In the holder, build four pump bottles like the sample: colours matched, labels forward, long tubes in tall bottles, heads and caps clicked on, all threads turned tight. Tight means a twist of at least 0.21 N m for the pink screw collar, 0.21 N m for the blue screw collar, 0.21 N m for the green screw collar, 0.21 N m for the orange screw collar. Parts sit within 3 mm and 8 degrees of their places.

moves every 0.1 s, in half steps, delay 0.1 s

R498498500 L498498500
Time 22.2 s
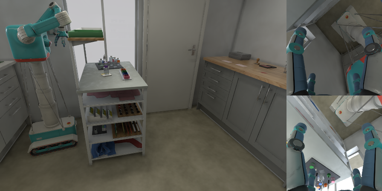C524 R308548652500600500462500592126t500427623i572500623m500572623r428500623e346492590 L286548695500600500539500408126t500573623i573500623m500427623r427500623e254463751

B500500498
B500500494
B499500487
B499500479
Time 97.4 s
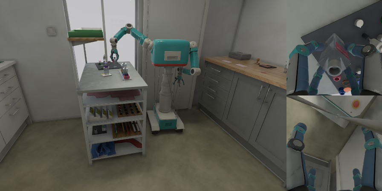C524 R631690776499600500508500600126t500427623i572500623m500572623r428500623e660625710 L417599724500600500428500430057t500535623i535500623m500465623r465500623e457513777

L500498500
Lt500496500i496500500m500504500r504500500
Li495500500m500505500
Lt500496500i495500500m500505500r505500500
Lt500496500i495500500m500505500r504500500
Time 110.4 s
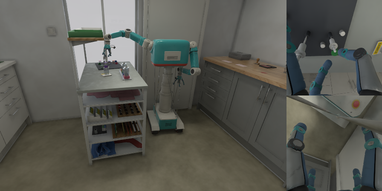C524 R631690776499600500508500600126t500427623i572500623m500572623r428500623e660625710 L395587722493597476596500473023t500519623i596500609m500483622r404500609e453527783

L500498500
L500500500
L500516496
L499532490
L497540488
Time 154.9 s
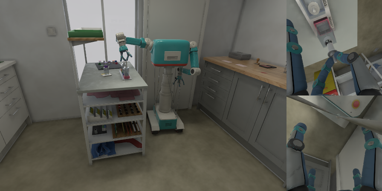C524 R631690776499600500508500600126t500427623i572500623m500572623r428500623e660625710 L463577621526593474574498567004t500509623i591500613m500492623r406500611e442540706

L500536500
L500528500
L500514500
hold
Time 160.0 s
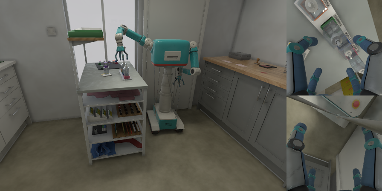C524 R631690776499600500508500600126t500427623i572500623m500572623r428500623e660625710 L447582657512598485593494537087t500554623i548500623m500453623r454500623e444515733

L453512608514530503500t500492500i488500500m500512500r512500500
L453512608512530503500t500492500i488500500m500512500r512500500
L451514608512530503500t500491500i488500500m500511500r510500500
L451512608510528503500t500488500i495500500m500505500r505500500
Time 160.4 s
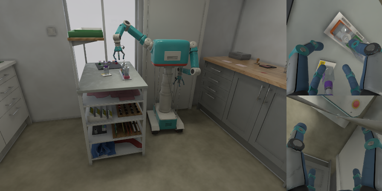C524 R631690776499600500508500600126t500427623i572500623m500572623r428500623e660625710 L436585680507599492599494514063t500544623i535500623m500467623r467500623e451505748

L451512608510528503500t500488500i495500500m500504500r504500500e532474545
L451512610508528503500t500493500i498500500r502500500e530478539
L453512608508528505500t500497499i491500498m500508498r508500498
L453514608508528505500t500496500i498500500m500501500r501500500
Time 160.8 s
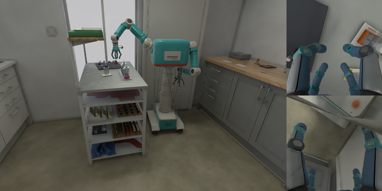C524 R631690776499600500508500600126t500427623i572500623m500572623r428500623e660625710 L425589707503600497599497490045t500531623i528500623m500473623r473500623e459499760

L451514608506528503500t500496499i497500499m500503499r503500499
L449516608504528502500t500493498i493500498m500507498r507500498
L449518608504528504500t500499500i502500500m500498500r498500500e509506527
L452522606504528504500t500500501i503500501m500496501r496500501e504510524
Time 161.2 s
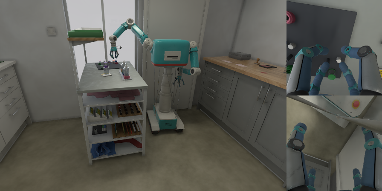C524 R631690776499600500508500600126t500427623i572500623m500572623r428500623e660625710 L415593728501600500596499471034t500526622i523500622m500478622r478500622e461500767

L452522604502528502500e497520526
L450526604500528502500e491530527
L450528606500530502500
L450530604500530502500
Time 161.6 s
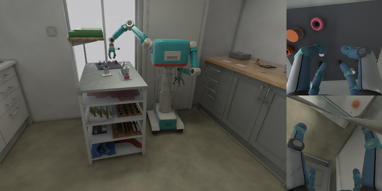C524 R631690776499600500508500600126t500427623i572500623m500572623r428500623e660625710 L404598751500600500587500451041t500527623i527500623m500473623r473500623e461504772

L448532601500530500500
L448534599500530500500
L453534594500528500500e476560522
L462528577500522500500e480556518
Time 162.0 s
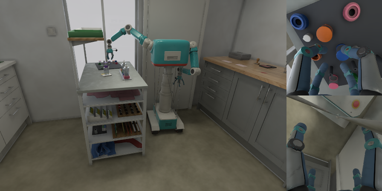C524 R631690776499600500508500600126t500427623i572500623m500572623r428500623e660625710 L393606773500600499574500433041t500527623i527500623m500473623r473500623e457515780

L473520554498516500500e488552521
L485508529500510500500e498534518
L495500510e499512506
hold
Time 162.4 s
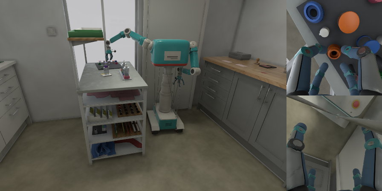C524 R631690776499600500508500600126t500427623i572500623m500572623r428500623e660625710 L388610783500600498567499426041t500527623i527500623m500473623r473500623e455526784

hold
hold
hold
Lt500504500i504500500m500496500r496500500
hold
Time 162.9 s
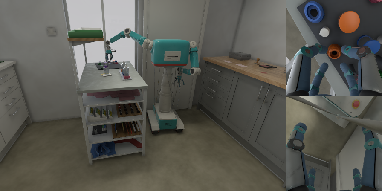C524 R631690776499600500508500600126t500427623i572500623m500572623r428500623e660625710 L388610783500600499567499426041t500527623i527500623m500473623r473500623e454526784

Lm500497500
hold
L500506498
L498520498e499524512
L498530498e498536518
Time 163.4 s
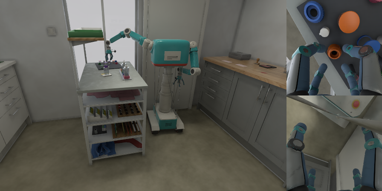C524 R631690776499600500508500600126t500427623i572500623m500572623r428500623e660625710 L388610783500600499567499426048t500531623i530500623m500469623r469500623e454526784

L498534500e498540518
L498524500e499530512
L500510500
Lt500495500i495500500m500505500r505500500
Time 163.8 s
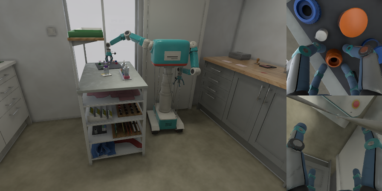C524 R631690776499600500508500600126t500427623i572500623m500572623r428500623e660625710 L388617783500600499567499426048t500531623i531500623m500469623r469500623e454534787

L500498498
Lt500495500i495500500
Lt500495500i495500500m500505500r505500500
Lt500495500i495500500m500505500r504500500
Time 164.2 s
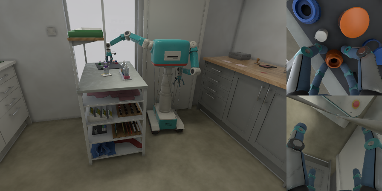C524 R631690776499600500508500600126t500427623i572500623m500572623r428500623e660625710 L388617783500600499567499426039t500526623i526500623m500473623r473500623e454534787

Lt500495500i495500500m500505500r505500500
Lt500495500i495500500m500505500r505500500
Li495500500m500505500r505500500
Lt500497498i496500498m500505498r504500498
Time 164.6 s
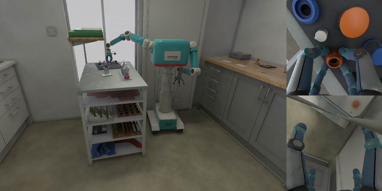C524 R631690776499600500508500600126t500427623i572500623m500572623r428500623e660625710 L388617783500600499567499426030t500521624i522500623m500478623r478500623e454534787

Lt500490495i486500493m500515493r514500494
Lt500483491i477500487m500523487r522500488
Lt500482490i475500485m500525485r525500486
L502486496500498500500i476500486m500525486
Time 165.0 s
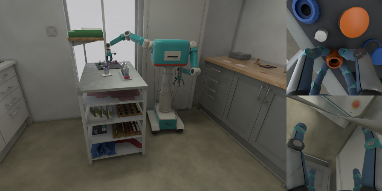C524 R631690776499600500508500600126t500427623i572500623m500572623r428500623e660625710 L388617783500600499567499426027t500520623i520500622m500479623r479500623e454534787

L505464490500494500500t500483491i476500487e511488509
L515440473500486500500e521468510
L527426452500474500500e526448504
L537420433502464500500
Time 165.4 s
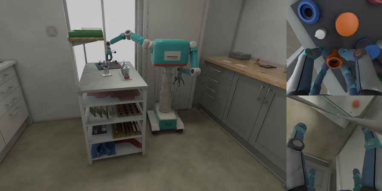C524 R631690776499600500508500600126t500427623i572500623m500572623r428500623e660625710 L389611780500600499571499429026t500519622i519500622m500480622r480500622e456530789

L542420422502458500500
L546428416500454498500
L549438410500452498500
L551450407500450500500
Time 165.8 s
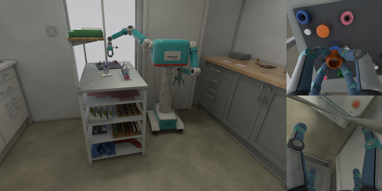C524 R631690776499600500508500600126t500427623i572500623m500572623r428500623e660625710 L398594764500600500589500454026t500519622i519500622m500480622r480500622e463517787

L556462403500448500500e511470487
L558472399498446500500e504478484
L556480397498446498500e494486481
L556486397500446498500
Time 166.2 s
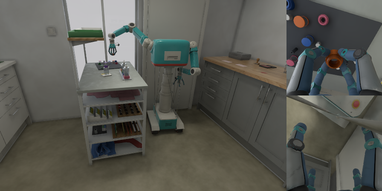C524 R631690776499600500508500600126t500427623i572500623m500572623r428500623e660625710 L410586743500600500600501491026t500519622i519500622m500480622r480500622e466510785

L558488397500446500500
L560490397500444500500
L560492399498444498500
L558494397498444498500e462506452
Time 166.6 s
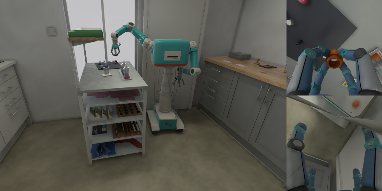C524 R631690776499600500508500600126t500427623i572500623m500572623r428500623e660625710 L423583721500600501595500532026t500519622i519500622m500480622r480500622e461509779

L558494397500444500500
L558498397500444500500
L558504397498444498500
L558508401498444498500
